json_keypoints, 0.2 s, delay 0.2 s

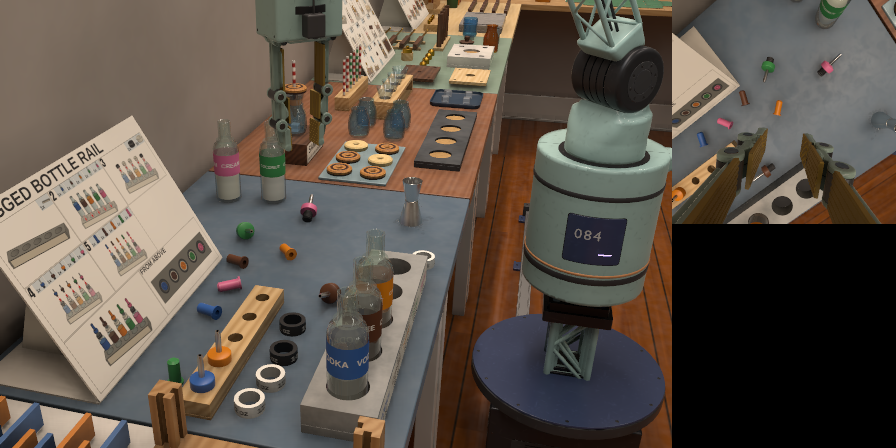R 557 -546 246, 1 0 -100, -70 71 -1, 48. Base. Camera 1703 -175 665, -87 -23 -44, -26 97 0
{"arm": {"points": [555.1, -545.9, 366.3, 580.8, -570.5, 246.8, 532.6, -521.9, 246.0]}, "base": [0.0, 0.0, 0.000]}

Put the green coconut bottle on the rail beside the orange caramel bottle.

{"arm": {"points": [477.0, -591.7, 364.8, 501.1, -617.0, 245.0, 452.9, -568.4, 244.6]}, "base": [-0.1, 0.0, 0.000]}
